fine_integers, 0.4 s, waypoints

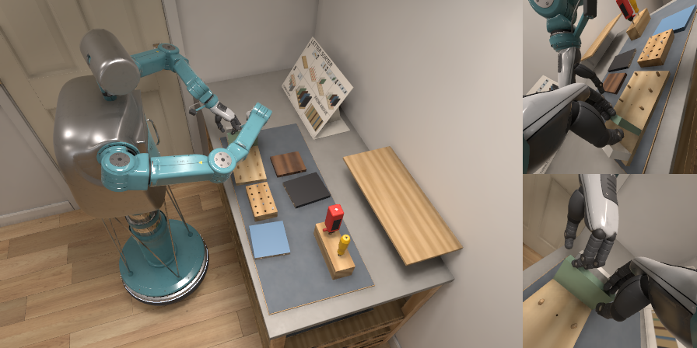R 531 92 131, 1 3 -100, 6 100 3, 28, tips 16 24 124, 21 66 125, 4 69 125. L 433 124 130, 5 -2 -100, -87 49 -5, 29, tips 15 -24 124, 21 -67 125, 4 -68 125. Base. Camera 280 -999 1219, 16 61 -78, 97 -26 0
53099,9153,13098,960,31316,541,2838,1555,2424,12400,2079,6617,12522,430,6907,12523,43300,12441,13000,-15636,26848,-634,2872,1515,-2413,12393,2079,-6720,12493,435,-6850,12478,0,0,0

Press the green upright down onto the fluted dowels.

53103,8767,10411,828,31373,-79,3775,1559,2409,12402,2194,7878,12690,393,7506,12704,42997,12730,10505,-15673,27061,-58,3604,1528,-2395,12395,2246,-7526,12693,335,-7450,12678,5,-74,-1
